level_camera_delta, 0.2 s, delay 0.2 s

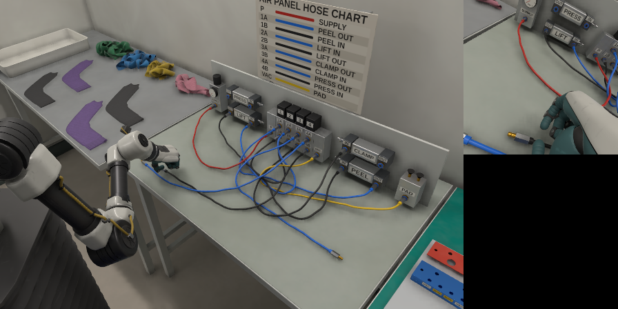R -293 830 973, -13 98 16, 78 0 62, 7, tips 18 31 107, 18 63 108, 6 44 74, -10 40 66, -22 39 59. Base. Camera 854, -5 63 78, 100 7 0

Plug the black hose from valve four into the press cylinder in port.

R499521500500500500501t500500500i500500500m500500500r500500500l501500500 B500500500
